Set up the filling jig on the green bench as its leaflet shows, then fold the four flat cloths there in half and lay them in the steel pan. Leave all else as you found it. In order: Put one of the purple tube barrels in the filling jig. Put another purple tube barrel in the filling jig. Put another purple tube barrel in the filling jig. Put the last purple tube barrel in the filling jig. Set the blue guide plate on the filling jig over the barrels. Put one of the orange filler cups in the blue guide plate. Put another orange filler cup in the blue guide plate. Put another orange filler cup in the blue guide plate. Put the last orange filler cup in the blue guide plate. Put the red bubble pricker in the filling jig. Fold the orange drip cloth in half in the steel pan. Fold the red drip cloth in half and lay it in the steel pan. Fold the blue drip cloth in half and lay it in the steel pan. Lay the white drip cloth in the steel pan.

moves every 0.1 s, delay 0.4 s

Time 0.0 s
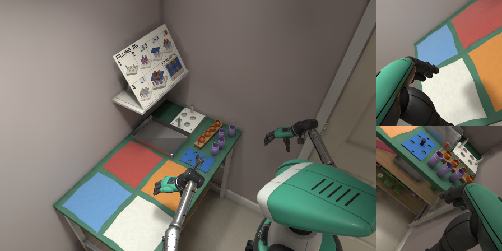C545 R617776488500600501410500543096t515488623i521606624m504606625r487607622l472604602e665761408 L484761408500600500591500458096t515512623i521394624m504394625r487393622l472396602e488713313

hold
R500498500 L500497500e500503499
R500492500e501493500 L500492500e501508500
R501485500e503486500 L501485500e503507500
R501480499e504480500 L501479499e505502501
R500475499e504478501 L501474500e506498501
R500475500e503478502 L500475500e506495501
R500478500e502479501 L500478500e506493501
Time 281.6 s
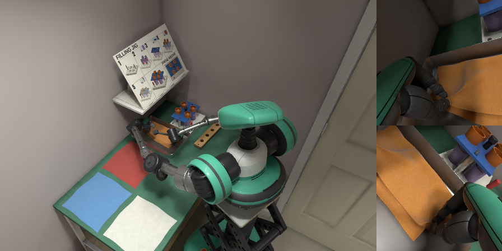C545 R481817532495600507519494598000t515540625i517552626m506545563r490543556l478542551e560755524 L440812552516597519492520402000t516462625i518447626m506455563r489457556l478458551e466762446

R499492500501499503500 L499497504503501499500
R499493499 L499498503503501499500
R499495499501499502500 L500498502502501499500
hold
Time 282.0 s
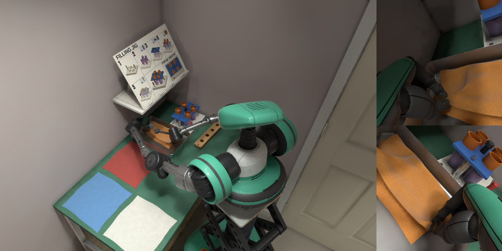C545 R480813531489599508517493598000t514540625i517552626m506545563r490543556l478542551e562755526 L439811554518596523490525404000t516462625i518447626m506455563r489457556l478458551e467761448

L500499500
hold
hold
hold
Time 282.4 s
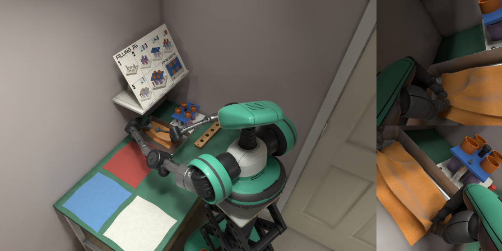C545 R480811531486599510515493599000t514540625i517552626m506545563r490543556l478542551e563754527 L439810555520594526489529405000t516462625i518447626m506455563r489457556l478458551e468760450

hold
hold
hold
hold
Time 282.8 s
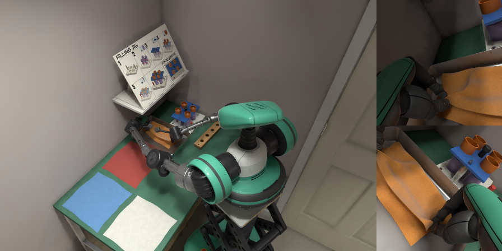C545 R480811531486599510515493599000t513540625i517552626m506545563r490543556l478542551e563754527 L439810555520594526489529405000t516462625i518447626m506455563r489457556l478458551e468760451

hold
hold
hold
Rt504511497
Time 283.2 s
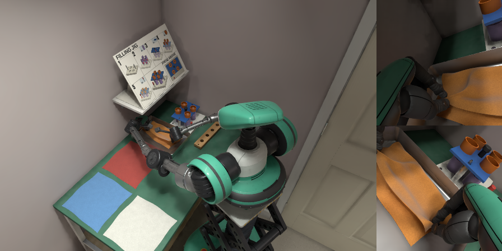C545 R480811531486599510515493599000t513540625i517552626m506545563r490543556l478542551e563754527 L439810555520594526489529405000t516462625i518447626m506455563r489457556l478458551e468760451

hold
hold
hold
hold
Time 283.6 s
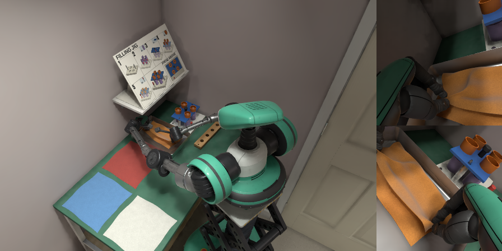C545 R480811531486599510515493599000t512541624i517552626m506545563r490543556l478542551e563754527 L439810555520594526489529405000t516462625i518447626m506455563r489457556l478458551e468760451

hold
hold
hold
hold
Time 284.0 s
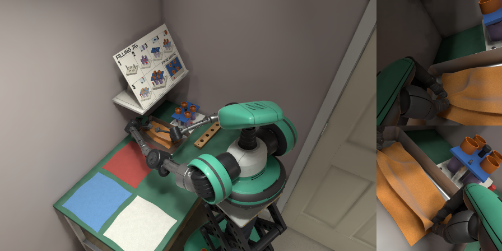C545 R480811531486599510515493599000t511541625i517552626m506545563r490543556l478542551e563754527 L439810555520594526489529405000t516462625i518447626m506455563r489457556l478458551e468760451

hold
hold
hold
hold
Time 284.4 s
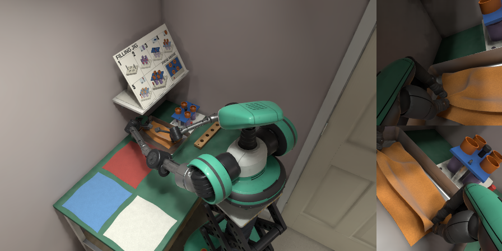C545 R480811531486599510515493599000t511541625i517552626m506545563r490543556l478542551e563754527 L439810555520594526489529405000t516462625i518447626m506455563r489457556l478458551e468760451

hold
hold
hold
hold
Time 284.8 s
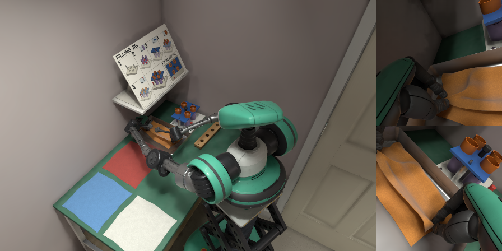C545 R480811531486599510515493599000t511541624i517552626m506545563r490543556l478542551e563754527 L439810555520594526489529405000t516462625i518447626m506455563r489457556l478458551e468760451

hold
hold
hold
hold
